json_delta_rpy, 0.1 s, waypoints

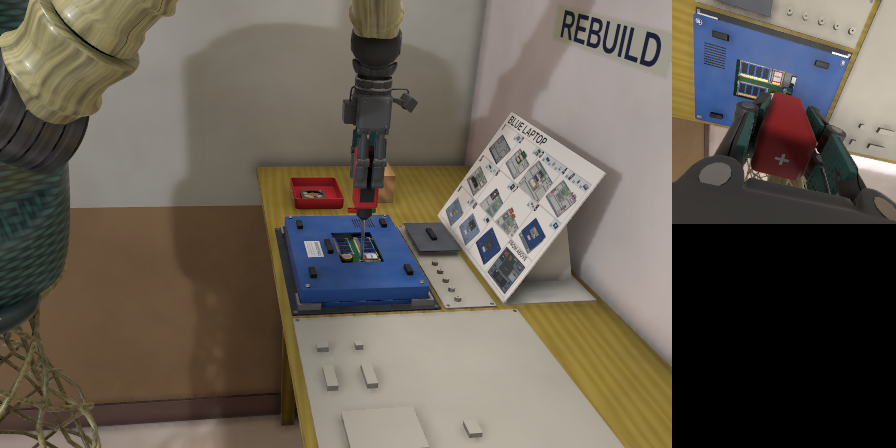R 627 -292 204, 0 0 -100, -62 -79 0, 41. Camera -239 -1053 607, 66 63 -40, 71 -71 5

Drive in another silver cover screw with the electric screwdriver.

{"arm": {"position": {"x": 0.4, "y": -0.2, "z": -8.0}, "rotation": {"roll": 0.7, "pitch": 0.1, "yaw": 0.2}, "grip": 0.28}}
